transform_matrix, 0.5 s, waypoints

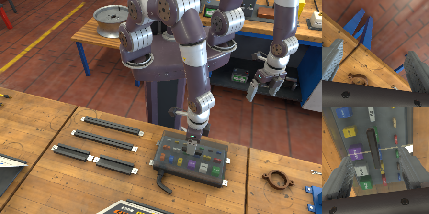R 409 -71 142, 0 0 -100, -83 55 0, 69. L 318 253 216, 0 0 -100, 0 100 0, 94. Base. Camera 816 -319 855, -64 20 -74, 29 96 0
right matrix: -0.554 -0.833 0.005 0.409 -0.833 0.554 -0.001 -0.071 -0.002 -0.005 -1.000 0.142; gripper: 0.069
left matrix: -1.000 0.000 -0.003 0.318 0.000 1.000 -0.001 0.253 0.003 -0.001 -1.000 0.216; gripper: 0.094
base: 0.000 0.000 0.000

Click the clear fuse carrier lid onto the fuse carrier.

right matrix: -0.554 -0.833 0.002 0.343 -0.833 0.554 -0.002 -0.083 0.000 -0.003 -1.000 0.208; gripper: 0.094
left matrix: -1.000 0.000 -0.001 0.318 0.000 1.000 0.000 0.253 0.001 0.000 -1.000 0.216
